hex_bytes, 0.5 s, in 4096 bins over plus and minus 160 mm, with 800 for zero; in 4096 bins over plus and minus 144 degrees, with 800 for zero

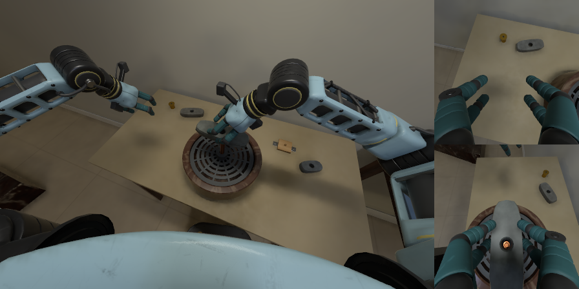R 5 335 282, -56 80 22, 37 0 93, 33, tips 18 -24 131, 19 25 131, -19 33 132, -19 -33 132. L -271 358 403, 8 88 48, 99 0 -16, 61, tips 19 39 131, 19 -38 131, -19 -39 131, -19 39 131. Base. Head 7 56. Camera 564, 0 83 56, 100 0 0

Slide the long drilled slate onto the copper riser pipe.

7527F58978098007F5B38800800800800800800800800800800800800800800800800800800732800800800800800800800800800800800800800800800800800
